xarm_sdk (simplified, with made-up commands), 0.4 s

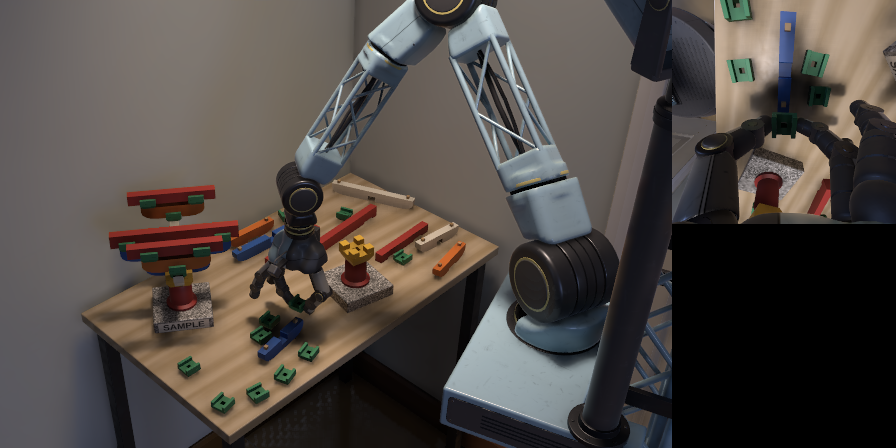R 587 -55 78, 2 -1 -100, 99 -12 2, 26, tips 0 -26 175, 30 94 176, 0 24 178, -30 94 177. Camera -102 1186 1226, 36 -74 -56, -89 -45 1
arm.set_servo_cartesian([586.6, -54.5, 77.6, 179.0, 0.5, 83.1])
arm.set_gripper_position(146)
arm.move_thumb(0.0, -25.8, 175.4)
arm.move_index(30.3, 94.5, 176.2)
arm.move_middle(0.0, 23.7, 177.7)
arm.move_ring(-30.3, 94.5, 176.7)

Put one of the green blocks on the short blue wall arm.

arm.set_servo_cartesian([588.6, -37.7, 66.2, 178.1, 0.9, 83.0])
arm.set_gripper_position(62)
arm.move_thumb(0.0, -4.7, 167.8)
arm.move_index(30.3, 94.4, 176.2)
arm.move_middle(0.0, -8.1, 163.9)
arm.move_ring(-30.3, 94.9, 176.1)
